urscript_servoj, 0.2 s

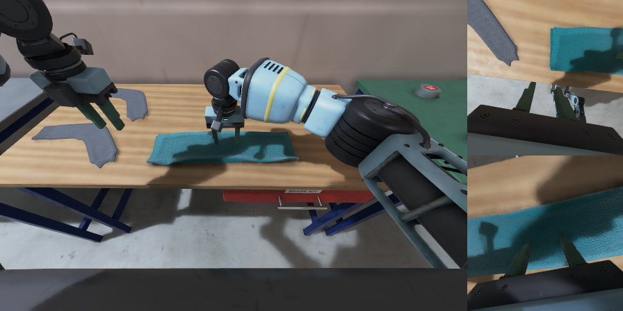R joints 116 1 -85 62 84 -92 58, 583 24 862, 0 0 -100, -4 100 0, 59. L joints 132 55 -84 103 100 -103 44, 501 299 1004, 2 0 -100, -11 -99 -1, 38. Torso joints 355. Base. Head 0 52. Camera 207 0 1249, 62 0 -78, 0 -100 0
servoj([2.0262, 0.0172, -1.4832, 1.0770, 1.4585, -1.6113, 1.0169]) # right
rq_move(118) # right
servoj([2.3125, 0.9568, -1.4623, 1.8018, 1.7393, -1.8033, 0.7635]) # left
rq_move(168) # left
set_torso([0.355])
set_base([0.000, 0.000, 0.0000])
set_head([-0.0014, 0.9010])

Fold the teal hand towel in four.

servoj([1.9945, 0.0194, -1.4937, 1.0756, 1.4354, -1.5855, 1.0133]) # right
